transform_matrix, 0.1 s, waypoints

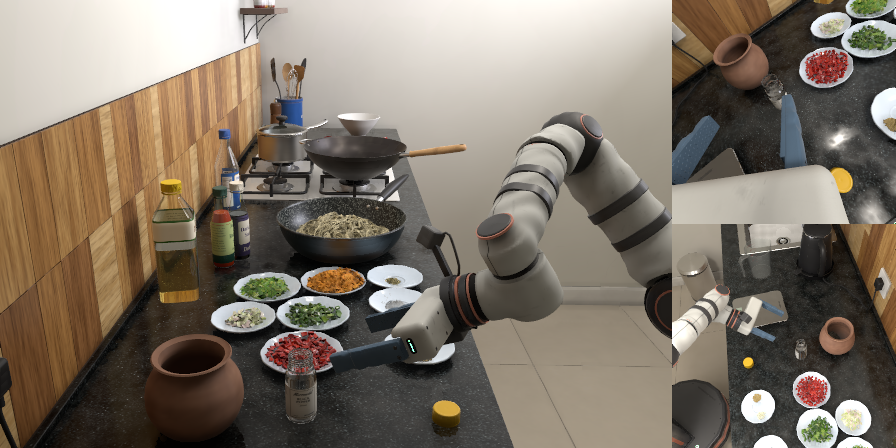R 392 -448 154, 31 -83 -46, -94 -35 0, 96. Camera 933 41 550, -65 -68 -33, -72 69 0
matrix: 0.155 -0.938 0.310 0.392 -0.428 -0.346 -0.835 -0.448 0.890 -0.003 -0.455 0.154; gripper: 0.096

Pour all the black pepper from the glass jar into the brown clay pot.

done
